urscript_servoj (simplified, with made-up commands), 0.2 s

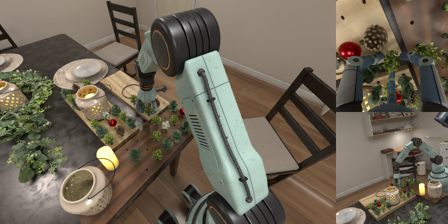R joints 14 29 95 8 45 -149, 493 -116 76, 2 5 -100, -64 77 2, 43, tips 0 -30 146, 24 15 146, -26 14 146. Torso joints 191. Base. Head -42 50. Camera 33 159 676, 48 -43 -76, -67 -74 0
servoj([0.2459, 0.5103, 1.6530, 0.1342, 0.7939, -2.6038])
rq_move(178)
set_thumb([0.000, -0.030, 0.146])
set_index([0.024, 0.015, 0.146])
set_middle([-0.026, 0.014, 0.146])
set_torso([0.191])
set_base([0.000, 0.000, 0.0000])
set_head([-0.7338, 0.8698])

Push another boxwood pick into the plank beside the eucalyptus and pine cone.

servoj([0.2466, 0.5174, 1.6485, 0.1346, 0.7940, -2.6049])
rq_move(205)
set_thumb([0.000, -0.024, 0.145])
set_index([0.018, 0.010, 0.144])
set_middle([-0.018, 0.009, 0.144])
set_base([0.000, 0.000, -0.0001])
